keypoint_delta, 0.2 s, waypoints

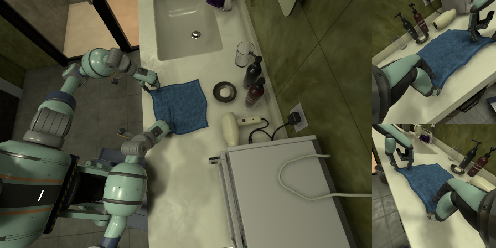R -198 748 231, -17 97 18, 72 0 70, 17, tips 15 24 124, 16 69 125, 6 44 74, -10 40 66. L -241 751 430, -1 99 -10, -100 -1 4, 15, tips 15 -26 125, 16 -67 125, 6 -44 74, -10 -40 66. Camera 774, -10 94 32, 99 11 0

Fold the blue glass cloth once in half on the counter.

R499506501498500497505499502t500500500i500500500m500500499r501500500 L500504500505500500496500500t500500500i500500500m500500500r500500500
